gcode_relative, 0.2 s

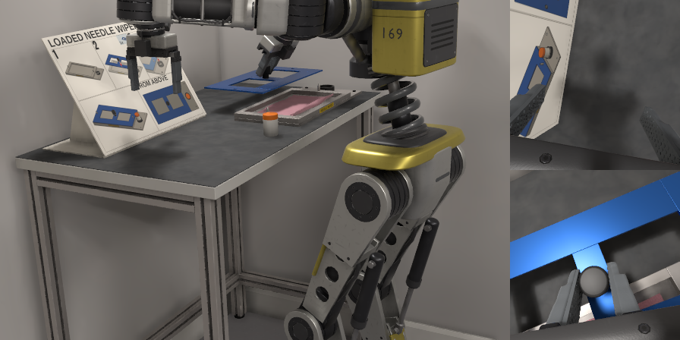R 560 -275 94, 57 -2 -82, -4 -100 0, 29. L 493 198 141, 0 0 -100, -98 -19 0, 110. Base. Camera -816 1357 485, 63 -72 -31, -76 -65 -4

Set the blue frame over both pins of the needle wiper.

T1 G91 G1 X-47.4 Y8.5 Z-0.2 A-0.1 B-0.1 C1.3 S0.2
